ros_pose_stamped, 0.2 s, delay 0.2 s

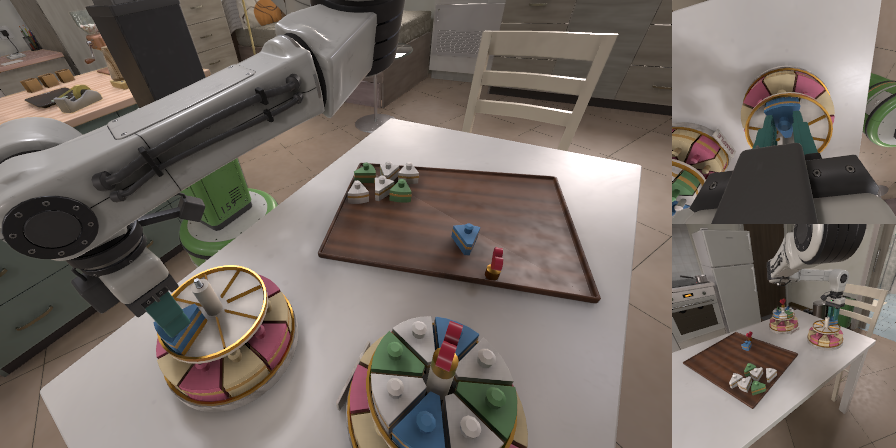R 556 -424 146, 0 0 -100, -100 3 0, 26. Base. Camera 894 -450 484, -50 56 -66, 80 60 -10
pose: {position: {x: 0.5558, y: -0.4237, z: 0.1463}, orientation: {x: 0.696, y: -0.718, z: -0.002, w: 0.000}}
gripper: {position: 0.0261}
base: {forward: 0.0000, left: 0.0000, turn_left: 0.000}

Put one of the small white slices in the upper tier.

pose: {position: {x: 0.5562, y: -0.4212, z: 0.1655}, orientation: {x: 0.696, y: -0.718, z: -0.002, w: 0.000}}
base: {forward: 0.0001, left: 0.0000, turn_left: 0.000}
